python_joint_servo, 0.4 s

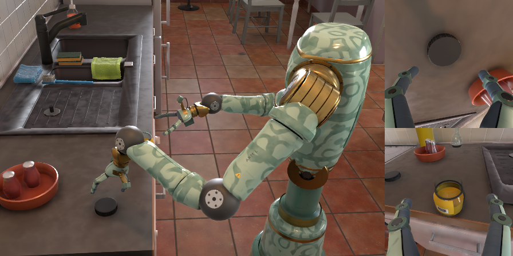R joints 18 24 -35 98 43 -26 76, 458 -19 92, 71 63 -30, 66 -75 0, 83, tips 0 -50 96, 0 49 97. L joints 28 35 -19 91 -150 87 65, 456 282 66, 35 10 -93, 59 75 30, 70, tips 0 41 96, 0 -40 97. Torso joints 516. Camera -16 915 744, 31 -79 -53, -92 -39 3
right.servo_j([0.316, 0.417, -0.609, 1.711, 0.743, -0.449, 1.326])
right.gripper.move(0.083)
right.move_thumb(0.000, -0.050, 0.096)
right.move_index(0.000, 0.049, 0.097)
left.servo_j([0.494, 0.619, -0.334, 1.581, -2.614, 1.513, 1.136])
left.gripper.move(0.070)
left.move_thumb(0.000, 0.041, 0.096)
left.move_index(0.000, -0.040, 0.097)
torso.move(0.516)

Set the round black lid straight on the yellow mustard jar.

right.servo_j([0.441, 0.433, -0.845, 1.473, 0.980, -0.107, 1.181])
left.servo_j([0.630, 0.576, -0.401, 1.339, -2.532, 1.572, 1.060])
torso.move(0.517)
